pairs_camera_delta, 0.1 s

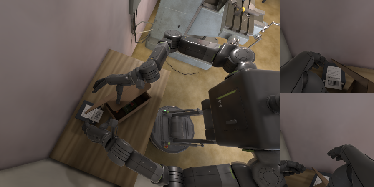R -149 14 569, -50 74 45, -86 -47 -17, 96, tips 11 -8 124, 21 106 124, 4 106 125, -13 107 122, -28 104 102. L -197 127 609, -13 -35 93, 99 -5 12, 90, tips 16 6 125, 21 -99 125, 4 -99 125, -12 -100 121, -27 -99 105. Base. Camera 869, 10 -33 -94

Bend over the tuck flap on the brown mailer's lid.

R: position x=-10 y=-53 z=+7 rotation rx=-2.0 ry=-0.1 rz=-0.2 thumb thumb_x=+3 thumb_y=-1 thumb_z=+0 index index_x=+0 index_y=+0 index_z=+0 middle middle_x=+0 middle_y=+0 middle_z=+0 little little_x=+0 little_y=+0 little_z=+0 | L: position x=+0 y=+5 z=+2 rotation rx=-1.5 ry=-0.3 rz=-1.1 grip=-1 thumb thumb_x=+0 thumb_y=+0 thumb_z=+0 index index_x=+0 index_y=-1 index_z=+0 middle middle_x=+0 middle_y=+0 middle_z=+0 ring ring_x=+0 ring_y=+0 ring_z=+0 little little_x=+0 little_y=+0 little_z=+0 | base forward=+0 left=+0 turn_left=+0.0
